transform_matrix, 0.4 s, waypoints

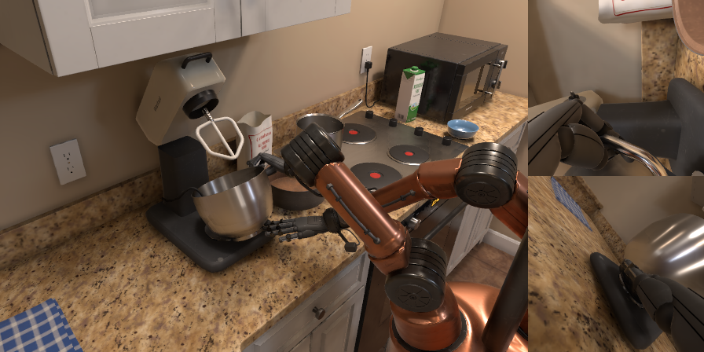R 234 411 948, 2 41 -91, 8 91 41, 25, tips 47 87 63, 23 119 83, 4 129 86, -15 123 81. L 402 529 1055, -20 78 -59, -71 -53 -46, 0, tips 10 -49 94, 19 -18 91, 5 -45 58, -9 -36 47. Camera -582 467 1670, 85 2 -53, 2 -100 0
right matrix: -0.997 0.078 0.016 0.234 0.078 0.908 0.411 0.411 0.017 0.411 -0.912 0.948; gripper: 0.025; thumb: 0.047 0.087 0.063; index: 0.023 0.119 0.083; middle: 0.004 0.129 0.086; ring: -0.015 0.123 0.081
left matrix: 0.676 -0.710 -0.199 0.402 -0.326 -0.530 0.782 0.529 -0.661 -0.464 -0.590 1.055; gripper: 0.000; thumb: 0.010 -0.049 0.094; index: 0.019 -0.018 0.091; middle: 0.005 -0.045 0.058; ring: -0.009 -0.036 0.047

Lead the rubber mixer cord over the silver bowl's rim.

right matrix: -0.997 0.071 0.013 0.237 0.070 0.909 0.410 0.421 0.017 0.410 -0.912 0.945; index: 0.022 0.122 0.080; middle: 0.003 0.129 0.084
left matrix: 0.679 -0.707 -0.198 0.402 -0.325 -0.531 0.783 0.529 -0.658 -0.468 -0.590 1.055; thumb: 0.016 -0.062 0.085; index: 0.022 -0.006 0.079; middle: 0.005 -0.041 0.057
